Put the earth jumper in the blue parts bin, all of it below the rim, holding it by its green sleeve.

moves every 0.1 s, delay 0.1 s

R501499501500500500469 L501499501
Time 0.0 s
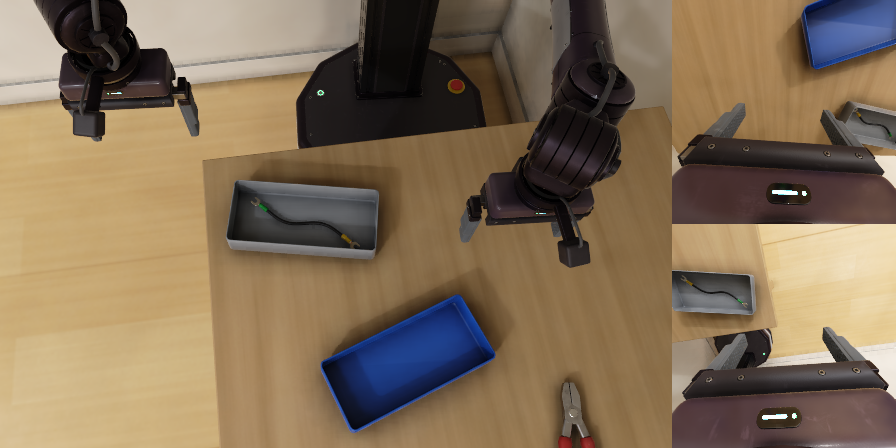C567 R443666353500600500400500494110e429570422 L559684326500600500400500494110e582652411

R501501505498499500500
R501505512496497499460
R500510521493493498460
R500515528490490498460
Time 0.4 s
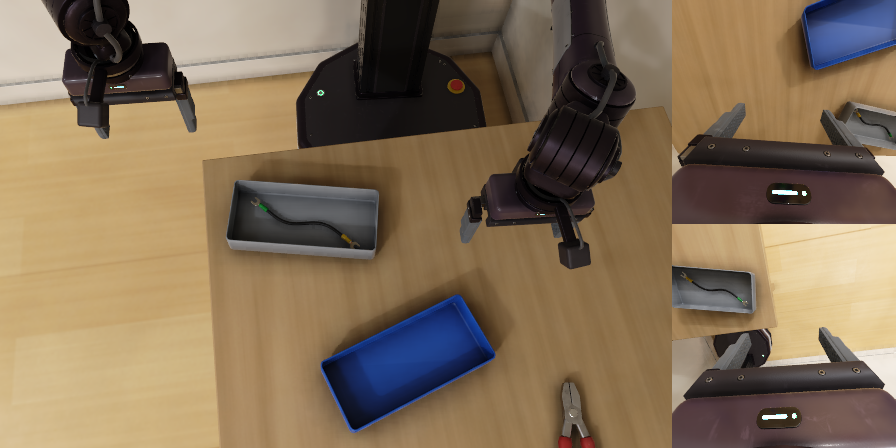C567 R443668356501600496401501490092e426571426 L559684326500600500400500494110e582652411

R502516527491491498460
R504512519493492499460
R504509514495494499460e487541523
R509510511496493499500e489561518
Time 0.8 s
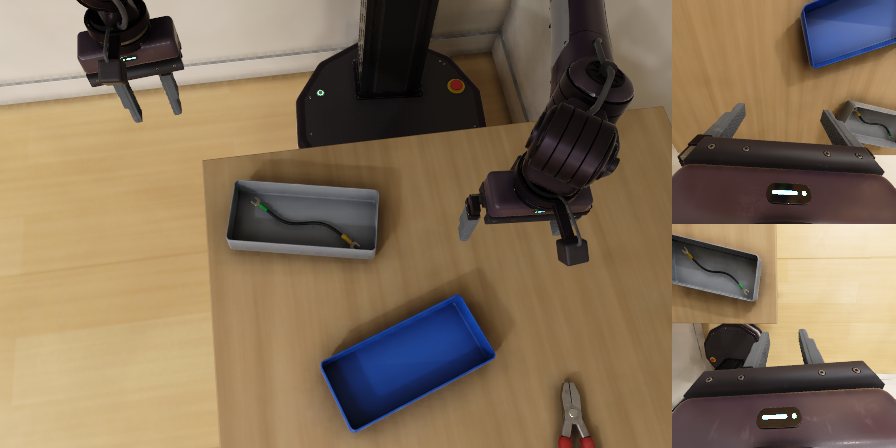C567 R443675366506598483403502476034e415586443 L559684326500600500400500494110e582652411

R509511512496492499500e496576519
R507516517495490500500e504568522 L500499502
R511521518495486500500e507545522
R514518510497488501500
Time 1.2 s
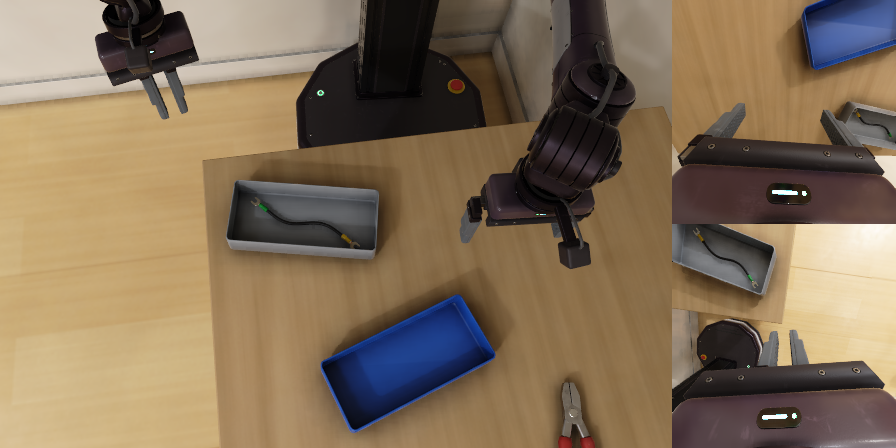C567 R447681371510597478408501462016e413617452 L559684326500600500400500494110e582652411

R515511499499491501500 L502499501
R514508494501493502500
R511508496501494502500e497479483
R510507497501494501500e502505487
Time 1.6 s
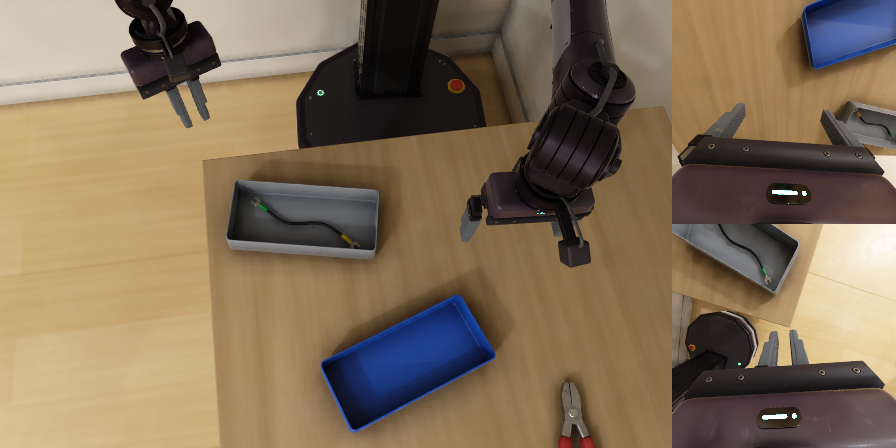C567 R453687370511597479414499449016e413616452 L560684326500600500400500494110e582652411

R512506495501494501500e506521483
R513505491502495502500e509524476
R514505489503495502500e510518471
R514504488503495502500e509508470
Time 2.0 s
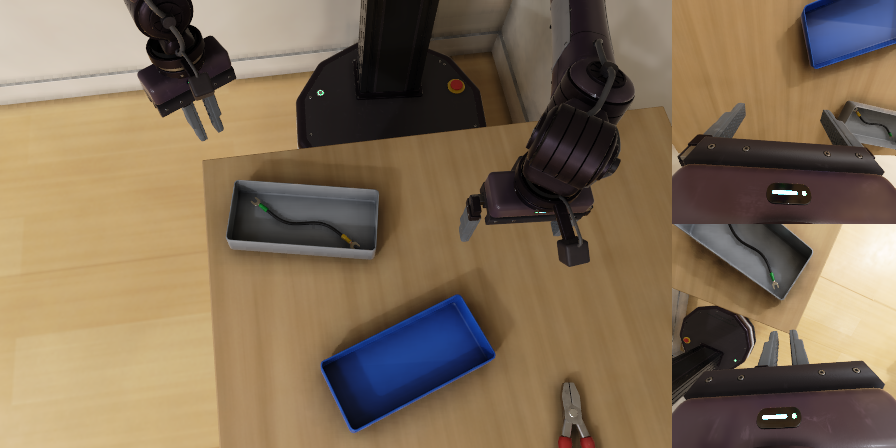C567 R458690367511598482419499442016e415621444 L559684326500600500400500494110e582652411

R513504489503495503500e508500470 L501500501
R514504489503495503500e509497469
R515505486504494503500e511494465
R516506484505493503500e515492461
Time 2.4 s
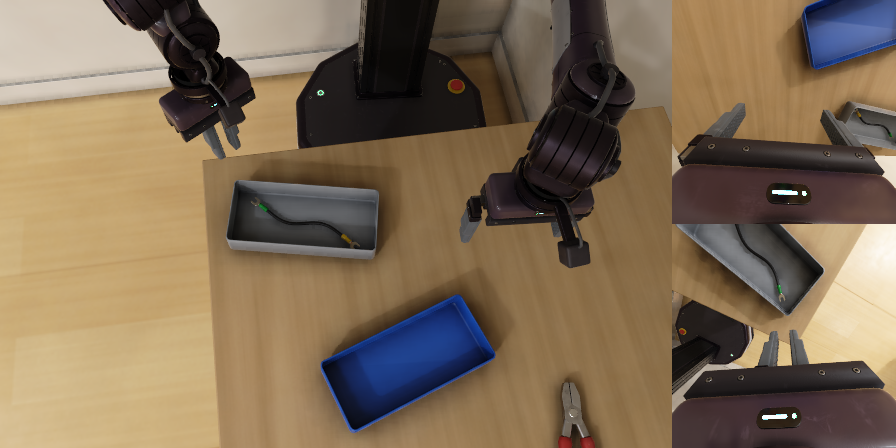C567 R464693361508599488424499435016e418622432 L559684326500600500400500494110e582652411

R517506482505494504500e518493461
R520509481505493504500e523492458
R522512479505491505500e529494456
R517513483504493504500e526495465
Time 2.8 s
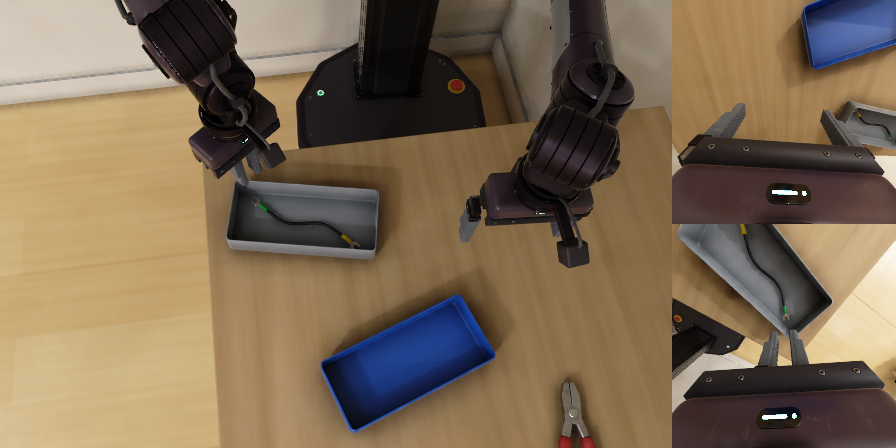C567 R472697352503600497431500427016e426618415 L559684326500600500400500494110e582652411

R508514492502497502500e515498482
R502510499
hold
hold
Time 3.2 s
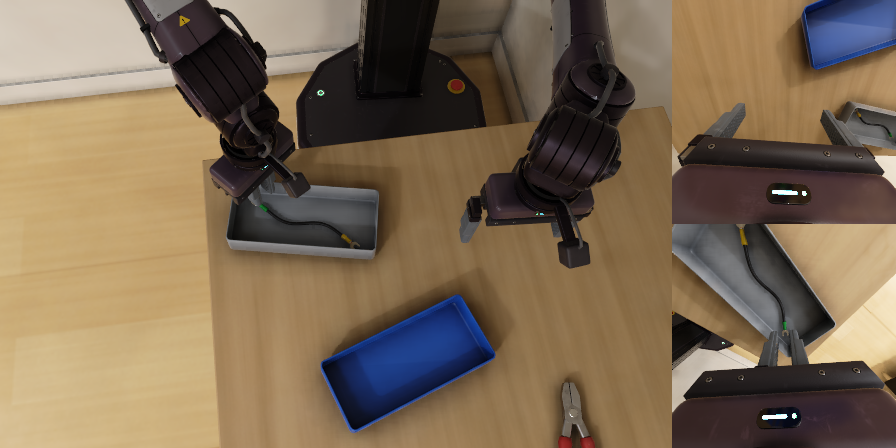C567 R476703349500600500435500424016e434617406 L559684326500600500400500494110e582652411

hold
hold
R501499501
hold
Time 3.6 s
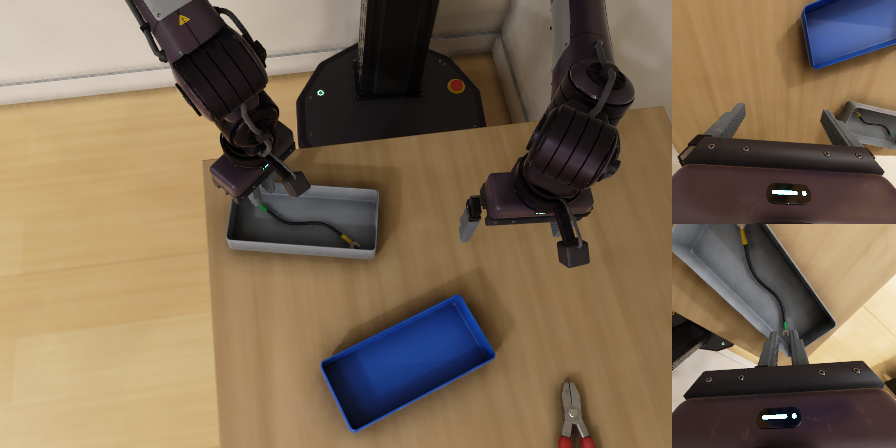C567 R476703349500600500435500424016e434617406 L559684326500600500400500494110e582652411

R501498502
hold
hold
R501500501
R501504501
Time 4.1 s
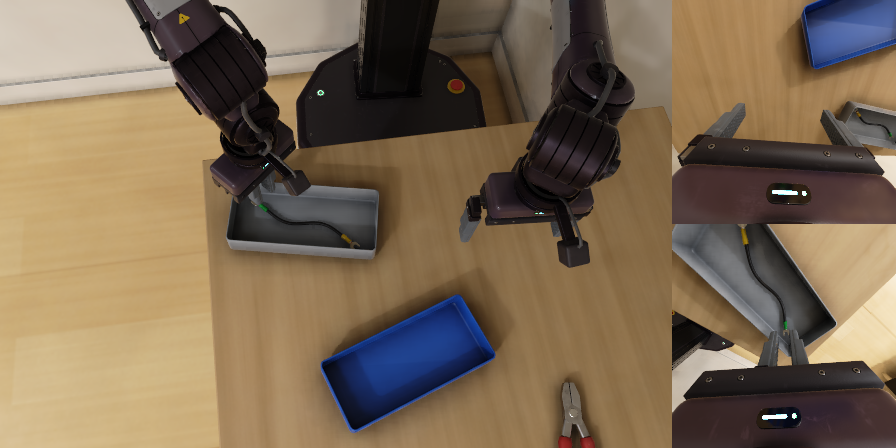C567 R476702349500600500435500424016e433617406 L559684326500600500400500494110e582652411

R501510500e505501495
R500515500e506499493
R500518499500499501500
R500517500
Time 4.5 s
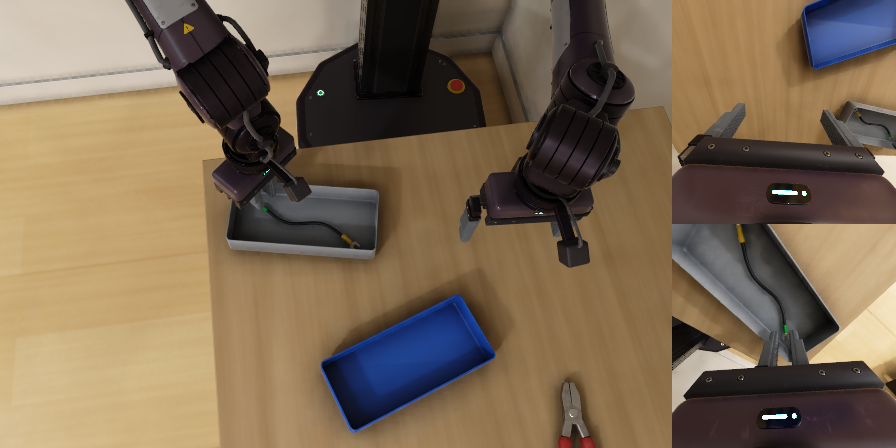C567 R476707349500600500435500424016e434617405 L559684326500600500400500494110e582652411

R501513502500500500500
R501510501
R500508501
R500504501
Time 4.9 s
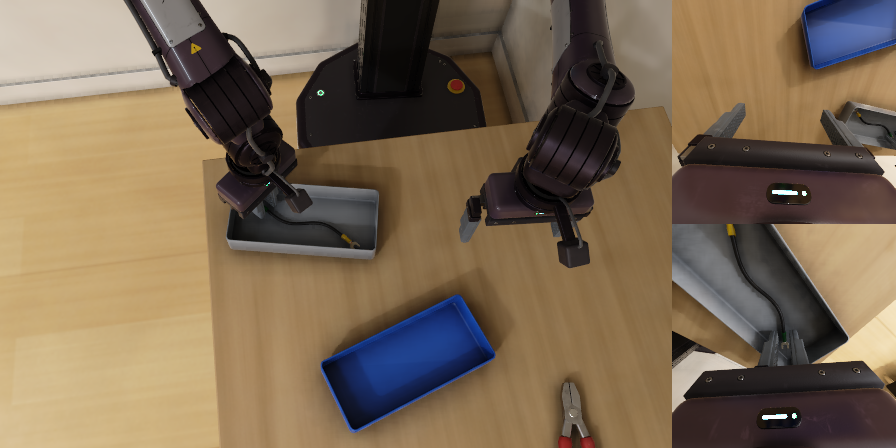C567 R476714348500600500435500424016e436619405 L559684326500600500400500494110e582652411

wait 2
R501499502500500500484
hold
R501499501
hold
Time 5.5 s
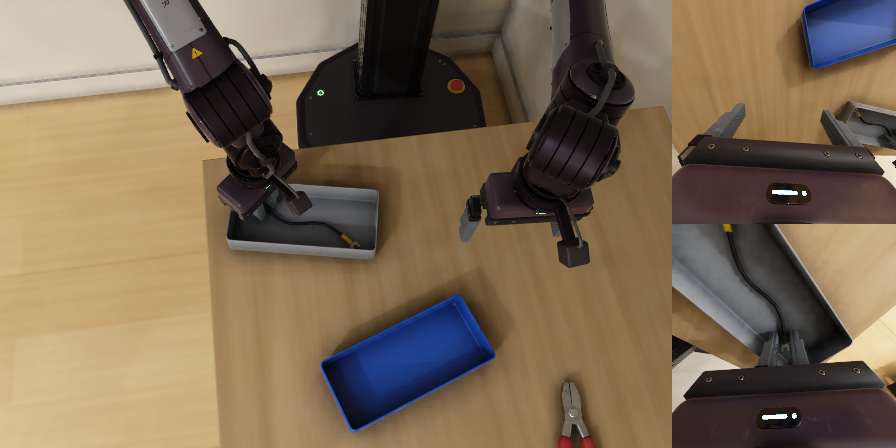C567 R476715348500600500435500424016e436620405 L559684326500600500400500494110e582652411

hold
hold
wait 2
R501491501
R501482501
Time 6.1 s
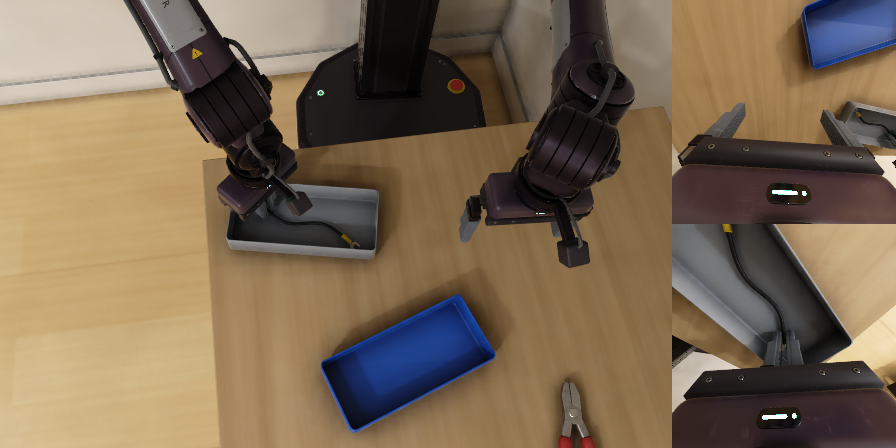C567 R476715348500600500435500424006e436620405 L559684326500600500400500494110e582652411

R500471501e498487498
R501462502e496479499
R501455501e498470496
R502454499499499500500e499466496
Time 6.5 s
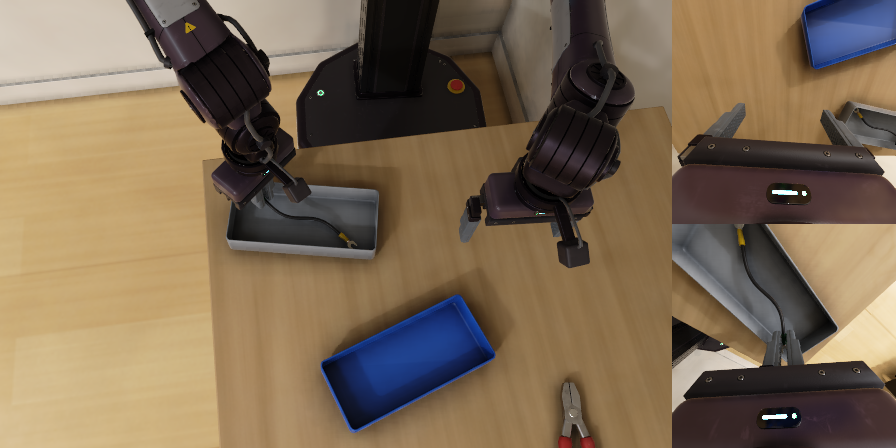C567 R476703348500600500435500424007e434614405 L559684326500600500400500494110e582652411

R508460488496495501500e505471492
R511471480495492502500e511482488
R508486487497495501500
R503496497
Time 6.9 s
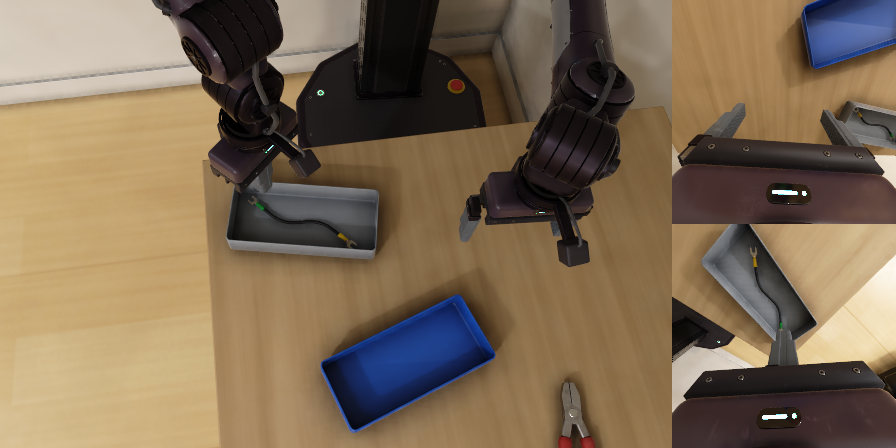C567 R478686343499600495441495420000e435601403 L559684326500600500400500494110e582652411

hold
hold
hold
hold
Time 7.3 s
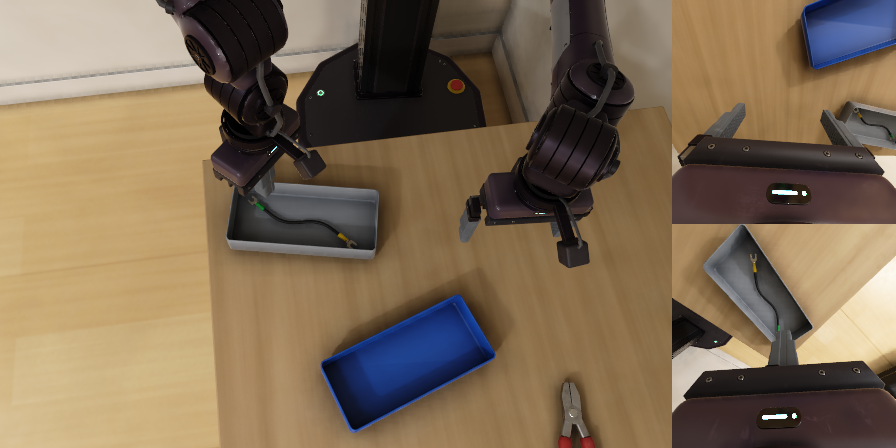C567 R479686342499600494441495419000e435601403 L559684326500600500400500494110e582652411

R499504504501501500510
R497510507501502500500e501499500
R494517511502503500500e500497500 Le500497497
R493522513503504499514e500498500
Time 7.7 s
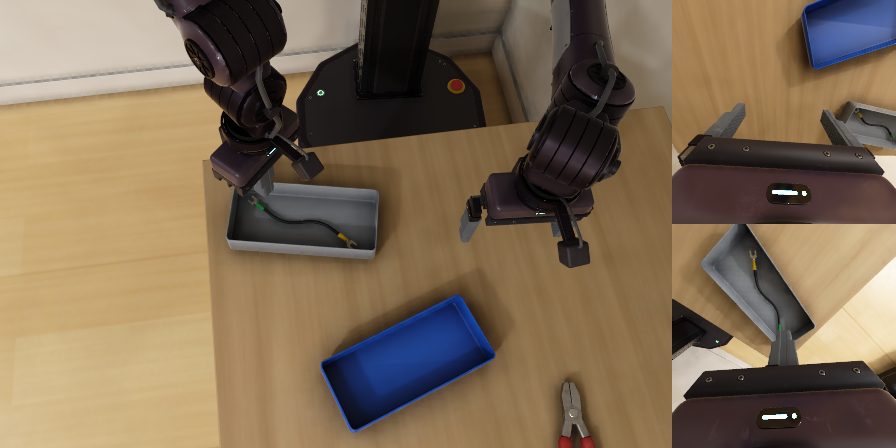C567 R478688344499600495440496420000e435601403 L559684326500600500400500494110e582652411

R493526513503504499500e499504500
R494525511502503500500e502508499
R497519507501502500500
R500511503
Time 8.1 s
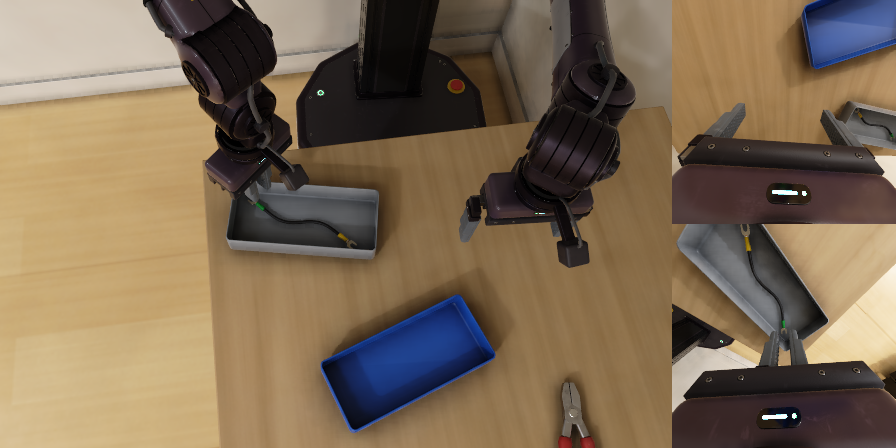C567 R475699348499600500436499423014e434602404 L559684326500600500400500494110e582652411

R501505502
R501501501
hold
hold
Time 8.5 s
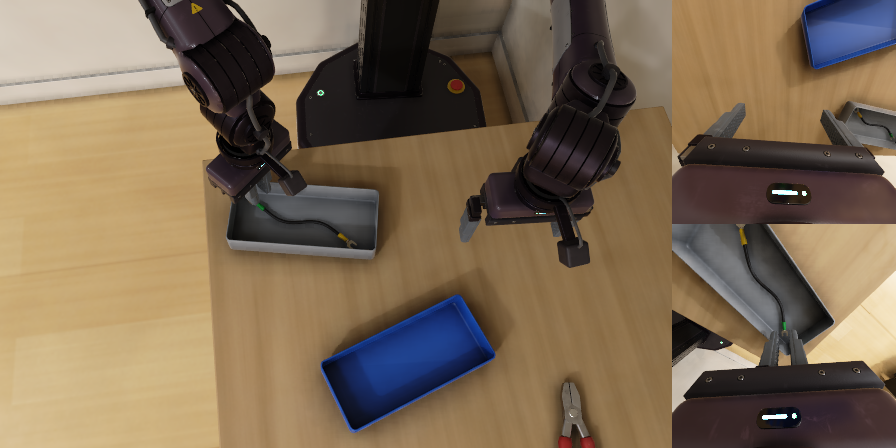C567 R474703349500600500435500424014e434604404 L559684326500600500400500494110e582652411

R501504501
R501510501500501500500
R500515501
R501517501500501500500
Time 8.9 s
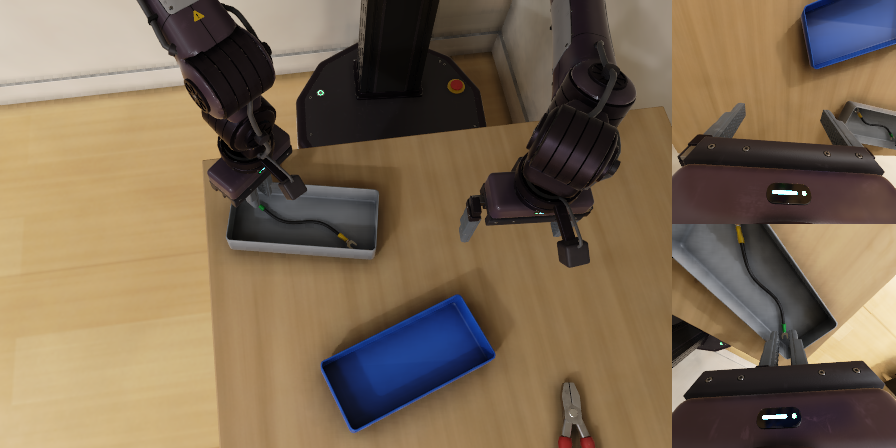C567 R474706349500600500435500424014e435605403 L559684326500600500400500494110e582652411

R501516501
R501513501
R501510501500500500500
R500508501
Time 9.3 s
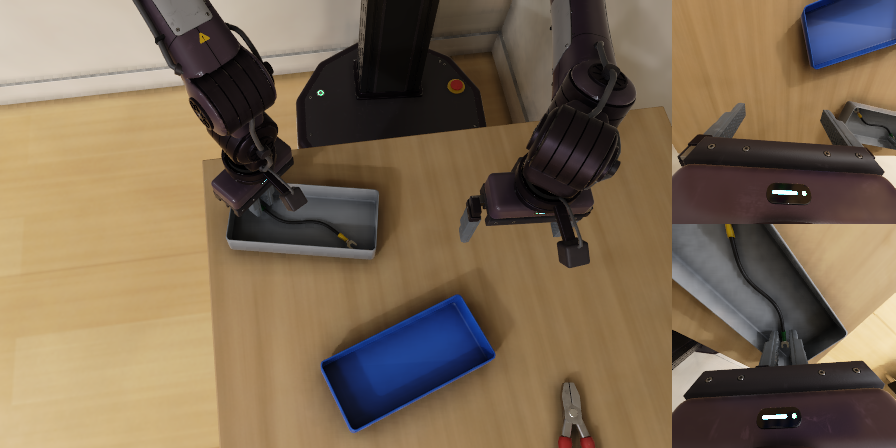C567 R474713349500600500434500425014e436608402 L559684326500600500400500494110e582652411

hold
R501500501
R501499502500500500486
hold
R501499501
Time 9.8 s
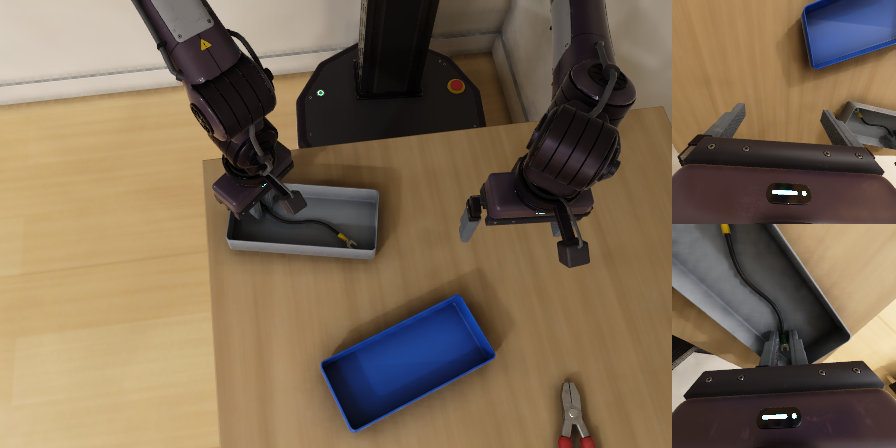C567 R474715349500600500434500425014e437609402 L559684326500600500400500494110e582652411

hold
hold
hold
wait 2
R501492501
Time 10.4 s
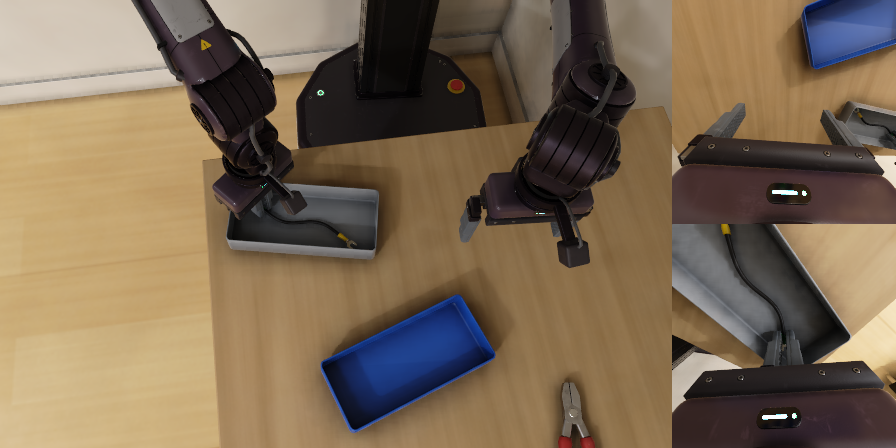C567 R474715349500600500434500425006e437609402 L559684326500600500400500494110e582652411

R501483501
R501471501
R500462501e496483503
R501456501e495481503
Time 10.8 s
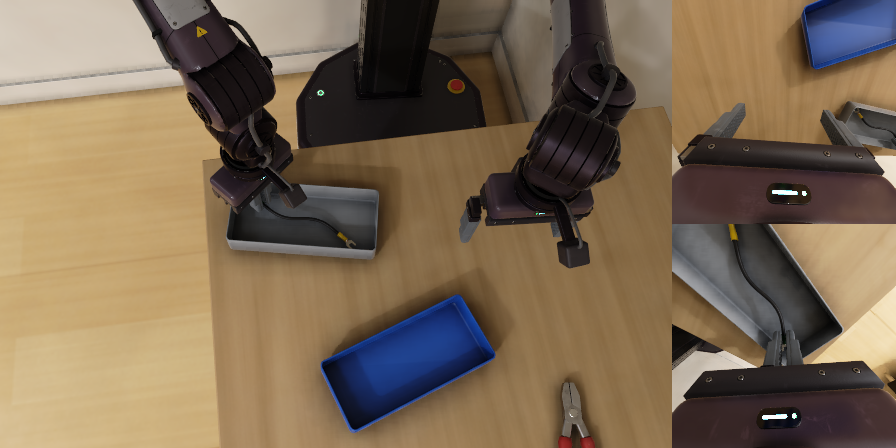C567 R474708349500600500434500425006e435607403 L559684326500600500400500494110e582652411

R502455499500499500500e500478501
R508460489497495501500e507475495
R514467477494491502500e511485490
R518481469492488503500
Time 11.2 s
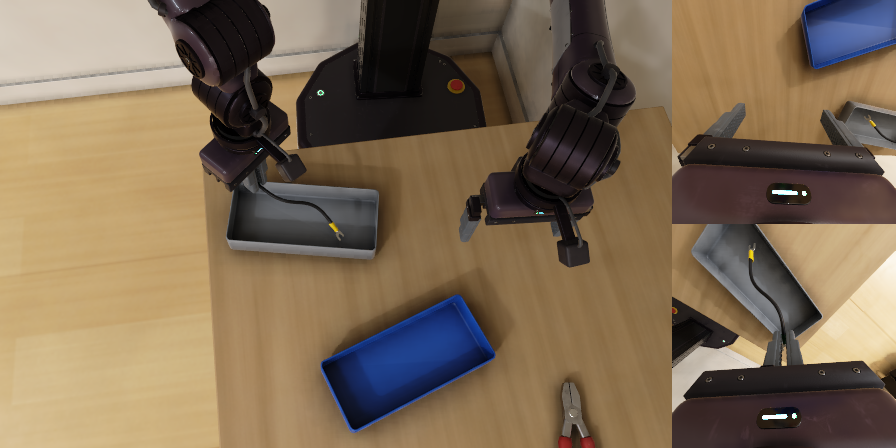C567 R476689346500600498437498423006e434596404 L559684326500600500400500494110e582652411

R521493464490487503500
R522497462489486503500
R522497463489486503500
R522497463489486503500
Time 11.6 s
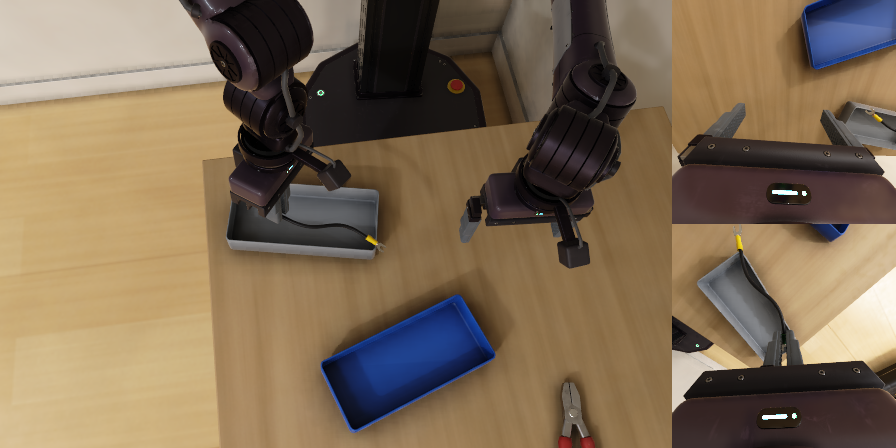C567 R485684331498599484454485413006e442595398 L559684326500600500400500494110e582652411

R522497463489486503500
R522497463489486503500e522500487
R523497463488485503500e522499488
R523496462488485503500
